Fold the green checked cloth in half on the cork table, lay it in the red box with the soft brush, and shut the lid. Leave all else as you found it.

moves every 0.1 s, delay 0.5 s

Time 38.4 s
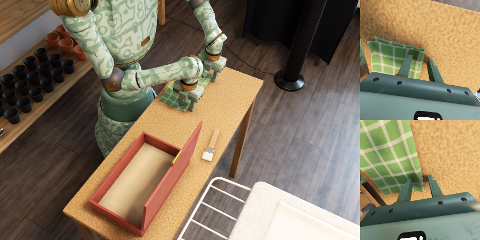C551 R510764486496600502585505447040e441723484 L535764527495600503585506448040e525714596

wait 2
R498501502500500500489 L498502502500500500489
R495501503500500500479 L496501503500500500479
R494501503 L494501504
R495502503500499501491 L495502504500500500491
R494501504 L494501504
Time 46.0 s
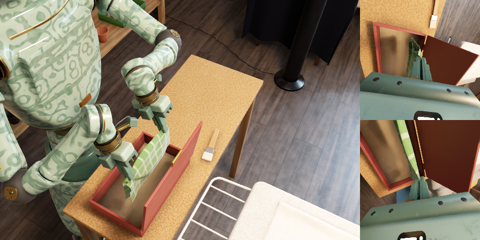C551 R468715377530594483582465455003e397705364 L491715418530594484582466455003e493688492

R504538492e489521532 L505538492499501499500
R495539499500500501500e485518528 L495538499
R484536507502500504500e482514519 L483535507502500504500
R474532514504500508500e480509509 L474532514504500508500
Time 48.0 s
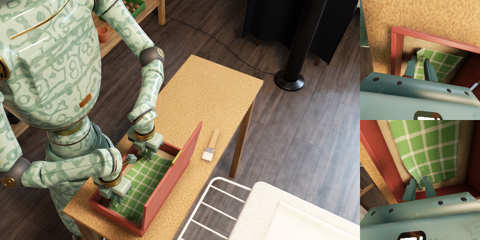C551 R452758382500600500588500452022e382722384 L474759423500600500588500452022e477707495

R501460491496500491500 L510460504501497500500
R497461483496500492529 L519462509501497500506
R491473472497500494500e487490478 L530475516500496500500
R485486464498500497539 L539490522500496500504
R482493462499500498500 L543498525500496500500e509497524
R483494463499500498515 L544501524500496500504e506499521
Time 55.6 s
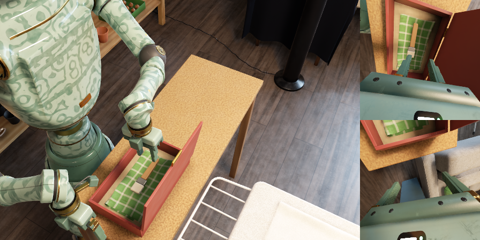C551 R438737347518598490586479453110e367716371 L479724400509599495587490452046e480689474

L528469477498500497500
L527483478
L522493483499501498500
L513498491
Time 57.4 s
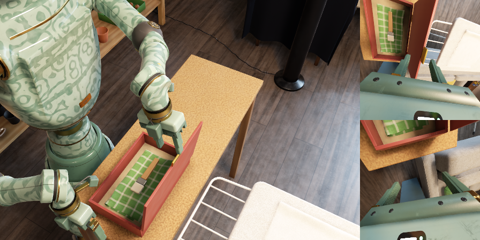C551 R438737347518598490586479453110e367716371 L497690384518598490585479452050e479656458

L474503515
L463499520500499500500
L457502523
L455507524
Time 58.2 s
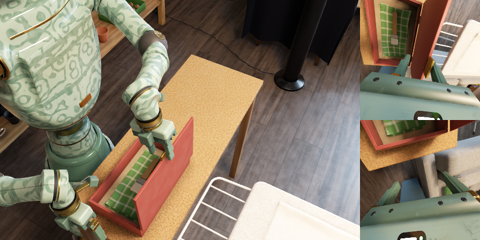C551 R438737347518598490586479453110e367716371 L486704390519598490586478454050e484670466

L466535519e492526506
L471538516
L476539513
L481538510
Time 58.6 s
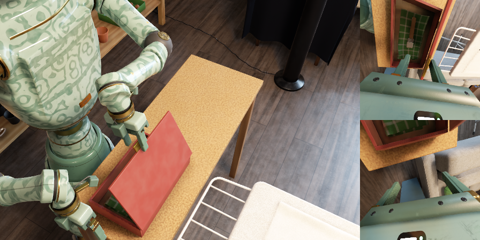C551 R438737347518598490586479453110e367716371 L470709399519598490586478454050e486673469

L486535507
L490530505e488524509
L493526504
L496521502
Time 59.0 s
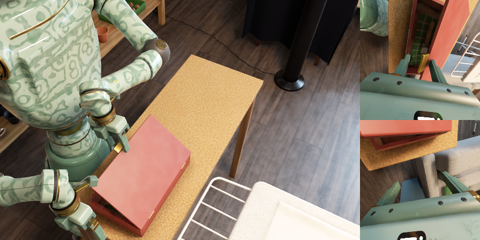C551 R438737347518598490586479453110e367716371 L453726408519598490586479454050e482686473

L498516501
L499510501
L499505501
L499503501
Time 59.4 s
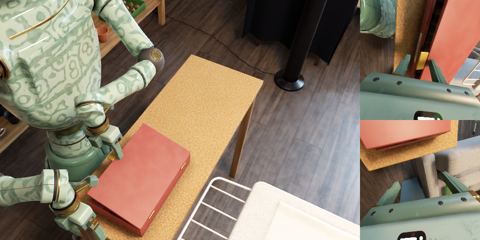C551 R438737347518598490586479453110e367716371 L448741411519598491586479454050e477696476

L500502500
L500501500
L500501500
L500501500
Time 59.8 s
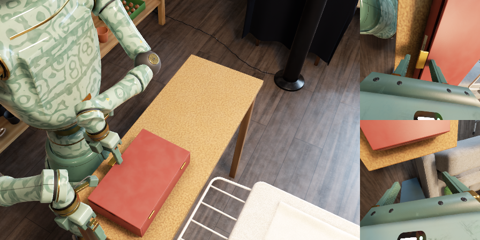C551 R438737347518598490586479453110e367716371 L447747411519598491586479454050e475699477

L500502501
hold
L500501500
L500502500
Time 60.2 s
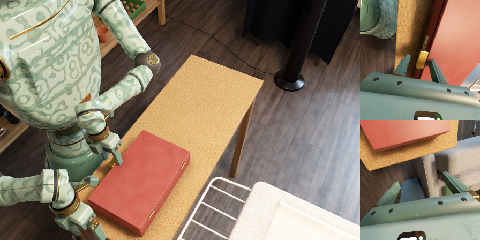C551 R438737347518598490586479453110e367716371 L447748411518598490586479454050e475699478

hold
L500503500
hold
hold
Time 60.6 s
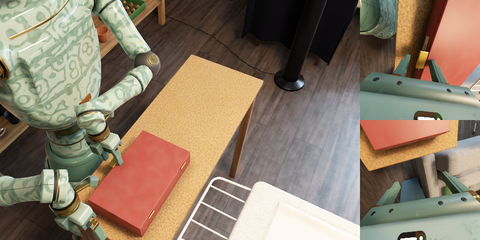C551 R438737347518598490586479453110e367716371 L447749411519598490586479454050e475699478

L500489501
L501476502501500502524
L503466508502500505500
L504463514504501508540
L506464517505501510525
L506469518506500510515
L505476515505500508500
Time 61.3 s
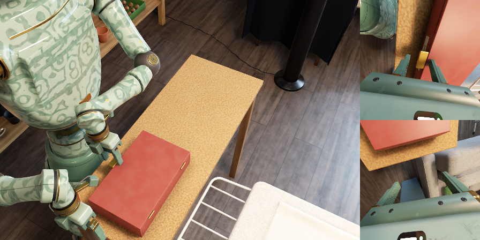C551 R438737347518598490586479453110e367716371 L447746412519598490586479454050e476697477

L504483510504500506500e510490505
L502492505e504497503
L500498502501500501500
hold
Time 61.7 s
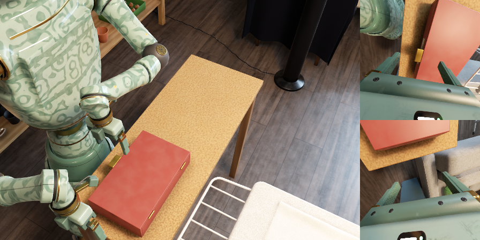C551 R438737347518598490586479453110e367716371 L449732416509599494587490452099e484690478

hold
hold
hold
hold
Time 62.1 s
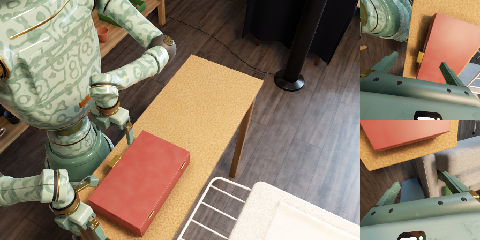C551 R438737347518598490586479453110e367716371 L450725421499600500588500452110e489685480

hold
hold
hold
hold
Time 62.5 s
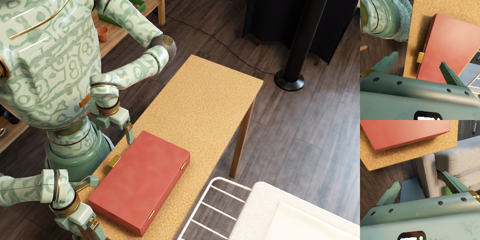C551 R438737347518598490586479453110e367716371 L450725421499600500588501452110e489684480

hold
hold
hold
hold
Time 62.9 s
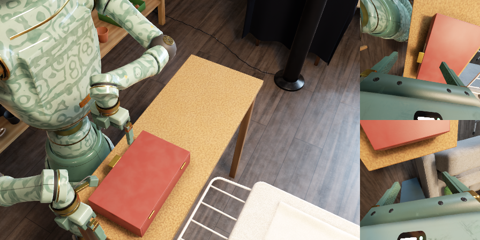C551 R438737347518598490586479453110e367716371 L450725421499600500588501452110e489684480

done
